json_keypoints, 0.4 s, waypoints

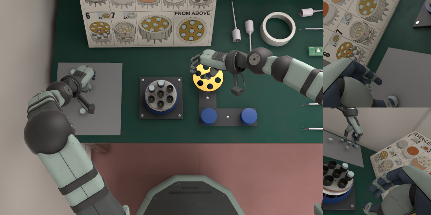R 534 20 131, -16 33 -93, 56 81 19, 17, tips 12 25 104, 20 55 105, 5 55 105, -9 34 55. L 529 360 50, -1 0 -100, -93 36 1, 17, tips 12 -18 104, 13 -61 105, 5 -36 62, -8 -34 55. Base. Camera 202 140 1106, 23 -1 -97, -1 -100 1
{"right": {"points": [553.0, -19.1, 242.8, 523.8, 5.1, 127.4, 544.5, 35.3, 134.5], "thumb": [12.4, 24.6, 104.4], "index": [19.7, 54.5, 105.1], "middle": [5.4, 54.5, 105.1], "ring": [-8.8, 34.0, 55.1]}, "left": {"points": [529.5, 360.1, 169.9, 511.1, 367.2, 50.1, 546.0, 353.7, 49.8], "thumb": [12.3, -18.4, 104.3], "index": [13.0, -60.5, 105.3], "middle": [5.0, -36.3, 62.4], "ring": [-8.2, -33.8, 55.5]}, "base": [0.0, 0.0, 0.000]}

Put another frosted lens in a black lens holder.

{"right": {"points": [553.0, -19.1, 242.7, 523.8, 5.0, 127.3, 544.6, 35.3, 134.5], "thumb": [12.5, 24.5, 104.4], "index": [19.7, 54.6, 105.0], "middle": [5.5, 54.5, 105.1], "ring": [-8.8, 33.8, 54.9]}, "left": {"points": [529.7, 375.3, 166.1, 511.3, 382.0, 46.2, 546.4, 368.9, 45.9], "thumb": [12.4, -18.9, 104.4], "index": [12.9, -59.6, 105.2], "middle": [5.0, -36.6, 61.9], "ring": [-8.2, -34.0, 55.4]}}
